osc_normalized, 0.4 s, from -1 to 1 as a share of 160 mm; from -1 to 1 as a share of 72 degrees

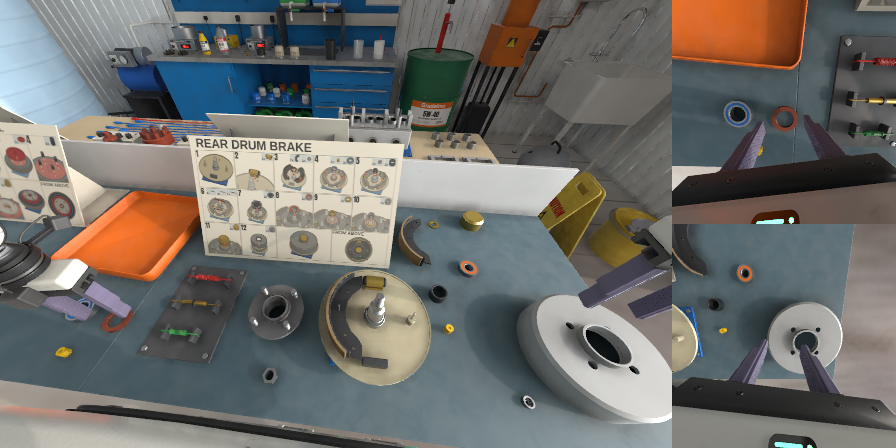R 350 -422 185, 0 0 -100, -14 -99 0, 60. L 287 534 48, 0 0 -100, 18 -98 0, 72. Base. Head 6 47. Camera 149 9 535, 68 7 -73, 11 -99 0

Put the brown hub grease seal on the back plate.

[0.000, 0.000, 0.000, 0.000, 0.000, 0.000, 0.06, -0.005, -0.008, -0.113, 0.000, 0.000, 0.000, -0.13, 0.000, 0.000, 0.000, 0.000, 0.000]
